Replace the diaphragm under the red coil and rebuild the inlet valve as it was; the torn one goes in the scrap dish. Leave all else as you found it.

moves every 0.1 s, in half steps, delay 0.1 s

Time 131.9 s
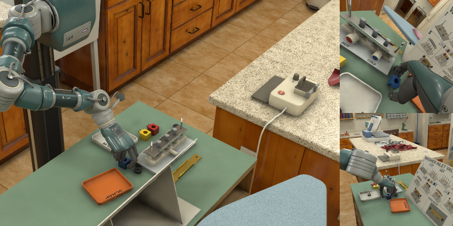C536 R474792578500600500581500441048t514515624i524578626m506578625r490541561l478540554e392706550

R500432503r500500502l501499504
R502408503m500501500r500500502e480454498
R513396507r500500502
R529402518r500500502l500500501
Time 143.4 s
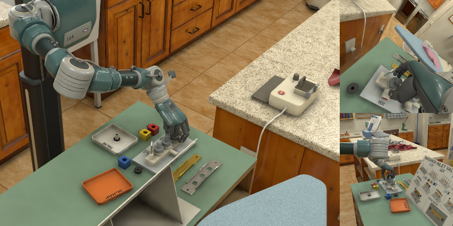C536 R516784604500600500581500441042t515518624i524575625m506576625r490540566l478539560e439704565

Rt500503500i500497500m500498500
Rt500505500i500495500m500496500
Rt500505500m500496500
Rt500505500i500495500m500496500
Rt500504500i500495500m500496500
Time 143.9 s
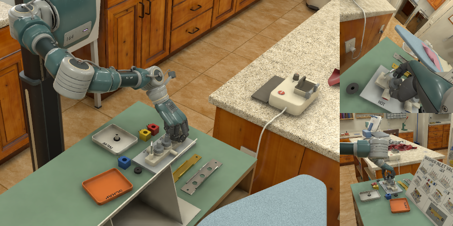C536 R516784604500600500581500441034t515523624i524571625m506572625r490540566l478539560e438705565

Rt500504500i500495500m500496500
Rt500499500i499500500m500496500
Rt500502500i500499500m499500500
Rt501507498i500497499m500499499r500500499l501500499
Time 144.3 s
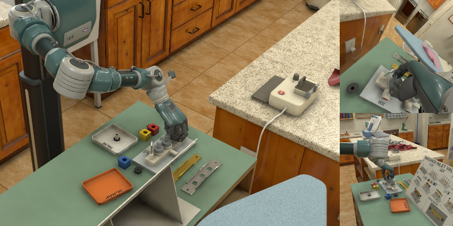C536 R516784604500600500581500441030t515523625i523568626m506569625r490540566l478539560e439705565

Rt501513497i500494499m500497499r500500497l501500497
R500496503t501514496i499493498m500495498
R500484503t501512497i499493498m500494498r500500497
R500464503i499492498r500500497l501500497
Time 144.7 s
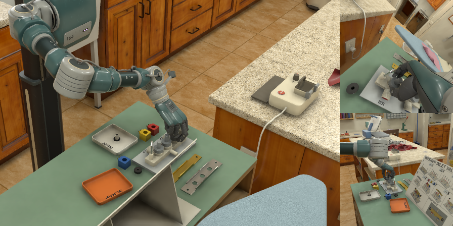C536 R516783604500600500581500441027t515526624i524568625m506569625r490540563l479539557e439704565

R500436503
R504412502r500500497
R522406498r500501497l500500498e504442505
R544418498e517448515
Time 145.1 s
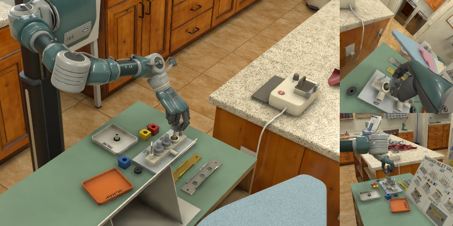C536 R517769604500600500581500441026t515526624i524567625m506569625r490540560l479539554e437698564

R577450495498500501500
R597484490r500501498l500501498
R598524489
R582556491
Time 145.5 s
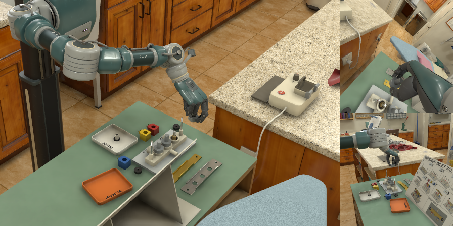C536 R534761602499600500581501441026t515526624i524567625m506569625r490541558l479540552e444692570

R549586494m500494498r500501499l500501499e535556534
R520604499e521562524
R503606500e511562517
R497598502e512558518
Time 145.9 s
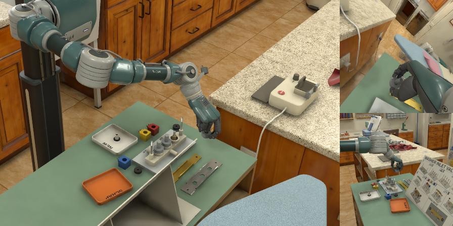C536 R543779601499600500581501441026t515526624i524566625m507569625r490542556l478541551e452703577

R497574502
R498550504
R500524503
R497510502
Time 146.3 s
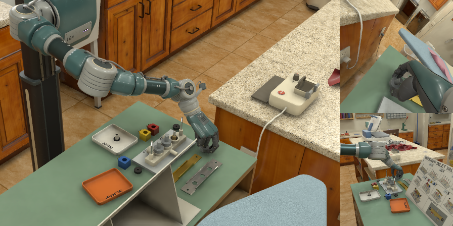C536 R543793600499600500581500441026t515526624i524566625m507569625r490542556l478541551e453712580

hold
hold
hold
Rt501506499i499497499m500497499
Rt500501500i500500501m500500501
